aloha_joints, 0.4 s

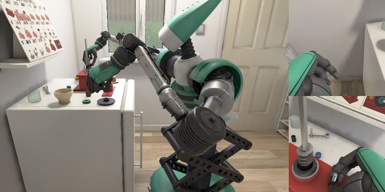R joints -3 91 41 83 112 -72 5, 543 -486 978, 4 42 -91, 100 -5 3, 10, tips 15 33 124, 24 59 126, 6 58 125, -10 43 56, -22 42 51. L joints 92 50 -44 125 68 -92 79, 519 98 991, 7 -42 -91, -99 -13 -1, 18, tips 15 -23 124, 15 -70 126, 7 -43 74, -10 -40 66, -22 -39 60. Torso joints 115. Base. Camera 539 794 1219, -25 -90 -35, -96 27 2
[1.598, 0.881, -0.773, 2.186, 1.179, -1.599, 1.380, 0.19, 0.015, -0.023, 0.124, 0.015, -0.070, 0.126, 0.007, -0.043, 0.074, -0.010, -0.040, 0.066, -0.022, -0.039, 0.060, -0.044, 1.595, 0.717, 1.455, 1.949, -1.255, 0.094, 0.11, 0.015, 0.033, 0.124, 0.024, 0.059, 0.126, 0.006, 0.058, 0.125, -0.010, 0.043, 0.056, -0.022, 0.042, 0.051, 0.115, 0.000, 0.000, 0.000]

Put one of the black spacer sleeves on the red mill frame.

[1.599, 0.879, -0.774, 2.185, 1.178, -1.599, 1.380, 0.20, 0.015, -0.023, 0.124, 0.015, -0.069, 0.126, 0.006, -0.043, 0.074, -0.010, -0.041, 0.065, -0.021, -0.039, 0.059, -0.049, 1.581, 0.708, 1.463, 1.943, -1.241, 0.088, 0.00, 0.014, 0.033, 0.124, 0.024, 0.058, 0.126, 0.006, 0.057, 0.125, -0.010, 0.043, 0.056, -0.022, 0.042, 0.051, 0.115, 0.000, 0.000, 0.000]
